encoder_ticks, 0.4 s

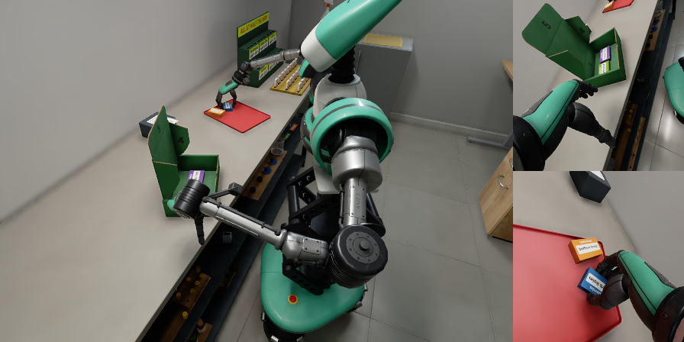R joints 67 92 -84 80 121 -37 -44, 443 -579 873, 1 -3 -100, 97 25 0, 42, tips 16 15 124, 21 73 125, 4 72 125, -12 71 122, -28 90 109. L joints 16 76 -6 110 105 -72 -45, 427 315 979, 0 -1 -100, -45 89 -1, 96, tips 15 12 123, 21 -106 124, 4 -106 126, -13 -107 122, -28 -104 102. Torso joints 274. Base. Camera 261 836 1594, 1 -77 -63, -100 -3 3
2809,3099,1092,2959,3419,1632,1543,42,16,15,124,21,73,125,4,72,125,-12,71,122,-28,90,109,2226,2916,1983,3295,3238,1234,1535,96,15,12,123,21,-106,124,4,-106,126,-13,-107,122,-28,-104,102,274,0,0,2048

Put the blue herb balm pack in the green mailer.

2836,3138,1151,3003,3358,1559,1612,27,15,23,123,21,69,124,4,69,124,-12,69,122,-28,90,109,2224,2917,1984,3296,3239,1235,1535,96,15,12,123,21,-107,123,4,-106,125,-13,-107,122,-28,-104,103,274,0,0,2048
